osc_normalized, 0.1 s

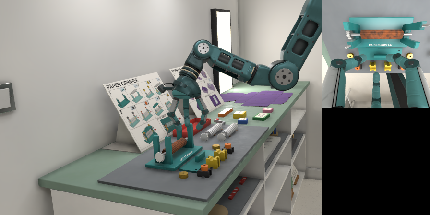R 538 -3 999, 0 0 -100, -84 -55 0, 55, tips 0 -36 152, 31 18 153, -31 18 152. Base. Camera 560 1089 1277, 6 -98 -19, -100 -4 -7

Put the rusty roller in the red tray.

[0.076, -0.057, 0.015, 0.000, 0.000, 0.000, 0.26, 0.000, 0.000, 0.000, 0.000, 0.000, 0.000, 0.000, 0.000, 0.000, 0.000, 0.000, 0.000]
